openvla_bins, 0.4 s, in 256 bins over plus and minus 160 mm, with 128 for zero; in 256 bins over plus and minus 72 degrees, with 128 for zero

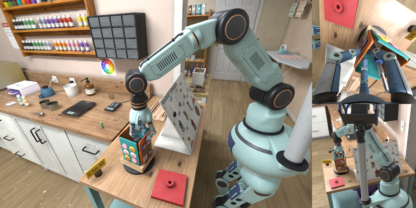R -51 141 627, 7 87 48, -87 -18 45, 20, tips 0 -20 147, 14 9 146, -14 10 146. Base. Camera 603, -5 -87 -49

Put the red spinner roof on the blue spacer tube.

128 124 126 128 128 128 39 128 128 128 129 129 129 127 128 128 128 128 128
